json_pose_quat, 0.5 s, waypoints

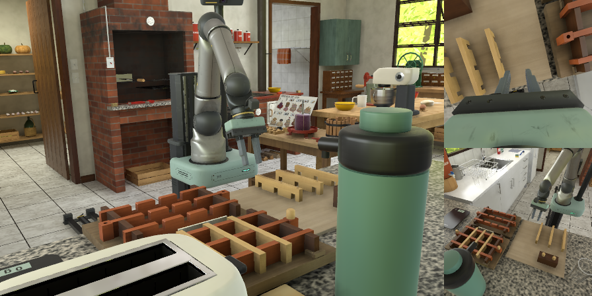R 524 -177 107, 36 -7 -93, -18 -98 0, 32. Base. Camera 1372 -896 395, -79 57 -22, 59 81 -3
{"arm": {"position": [0.524, -0.177, 0.107], "rotation": [0.019, 0.978, -0.091, 0.187], "gripper": 0.032}, "base": [0.000, 0.000, 0.000]}

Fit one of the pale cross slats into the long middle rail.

{"arm": {"position": [0.525, -0.125, 0.080], "rotation": [-0.001, 0.982, 0.001, 0.189]}}
